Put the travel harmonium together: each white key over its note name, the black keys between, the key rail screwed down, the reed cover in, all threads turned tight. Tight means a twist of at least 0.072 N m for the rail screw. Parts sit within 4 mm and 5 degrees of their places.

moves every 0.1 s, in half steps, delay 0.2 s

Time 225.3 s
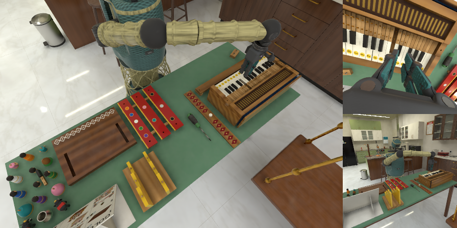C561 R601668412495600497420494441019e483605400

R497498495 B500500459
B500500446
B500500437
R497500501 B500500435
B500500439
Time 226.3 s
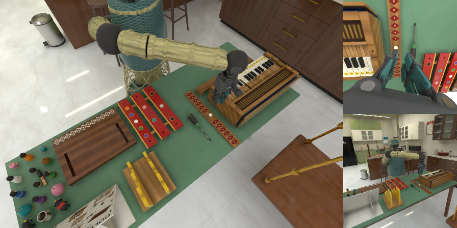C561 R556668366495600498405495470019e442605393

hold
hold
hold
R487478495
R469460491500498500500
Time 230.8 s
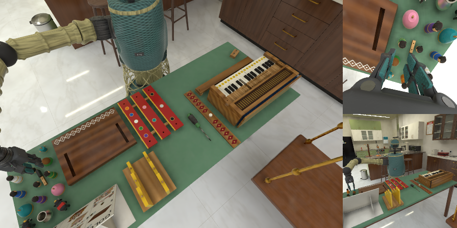C561 R343690289500600500424501435032e303631403

R481500493
R496498499
hold
hold
hold
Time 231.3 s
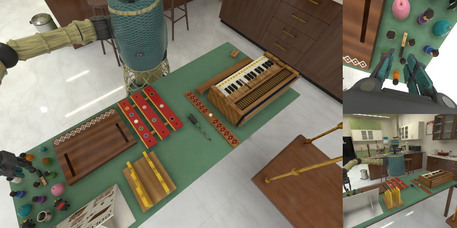C561 R335691286500600500425500434032e303633403

hold
R504498500
hold
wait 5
R500516500500500500487
R496536499500498500500
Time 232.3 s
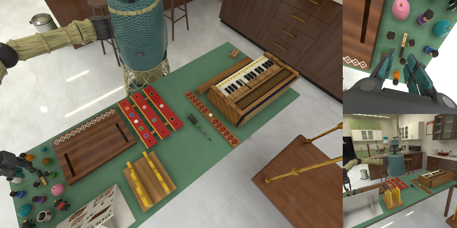C561 R335691286500600500425500434032e303633403

R494548498500492500500
R496546499500488500500
R498536499
R498524499
R500512500
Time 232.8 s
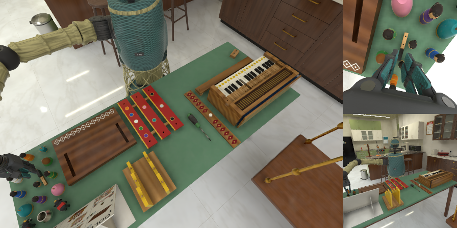C561 R334700286500600500428500430019e303636402

hold
hold
hold
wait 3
R500522500498498499500
R501544498
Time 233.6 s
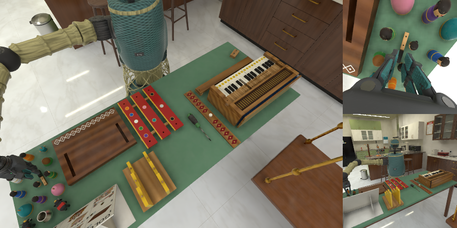C561 R334704285500600500429500430019e303638402

R501546498
R503532499
R503514503
R501502503500500500500
hold
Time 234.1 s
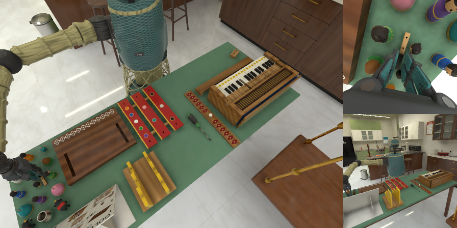C561 R334713285500600500429500429019e302641401

R502500501500500500488
hold
R502498501
hold
hold
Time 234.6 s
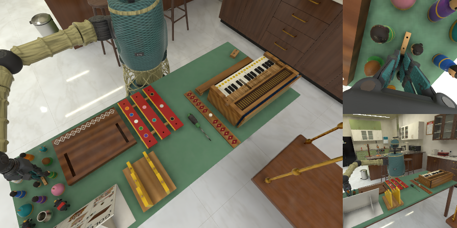C561 R334713285500600500429500429011e302641401

hold
R502468501500504500500
R504438501500510500500
R511418506500522500500e500474506
R519418511500534500500
R534428523502538501500
R550438532502538501500
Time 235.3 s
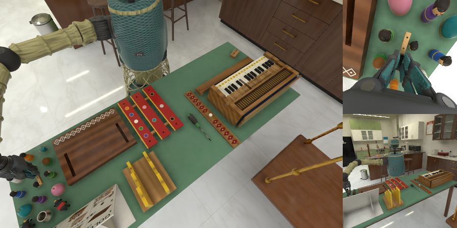C561 R335702286500600499423500436011e302637402

R562452538500536500500
R567464544500536500500
R570472548502538501500
R572476548503538499500
R572476546501538498500
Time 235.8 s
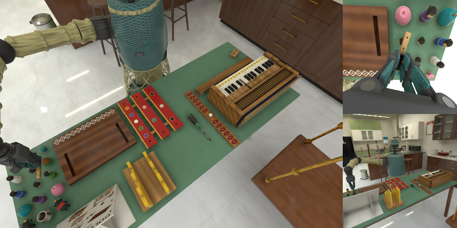C561 R348687295500600499406499467011e301629406

R572476546501538498500
R572476548503538499500
R572476546503536499500e506482502
R572476546500536500500e509482499
R572476546500538500500
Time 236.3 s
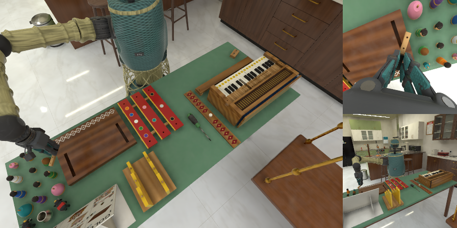C561 R368681308500600499400500503011e301622409

R572474546503538499500
R572474546503538499500
R570476546500536500500
R567478544500534500500
R553482535501524498500
